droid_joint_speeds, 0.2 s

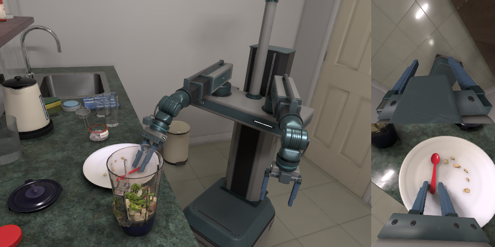R joints -14 79 83 -11 -52 -163, 749 -34 929, 64 0 -77, 0 -100 0, 27. L joints 25 31 64 0 -90 -1, 500 378 874, 0 0 -100, 41 -91 0, 80. Torso joints 624. Camera 1231 541 1471, -70 -55 -44, -64 77 6

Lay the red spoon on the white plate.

[0.00, -0.001, 0.000, 0.00, 0.00, 0.00, 0.67, 0.00, 0.001, 0.000, 0.00, 0.00, 0.00, 0.00, 0.006]
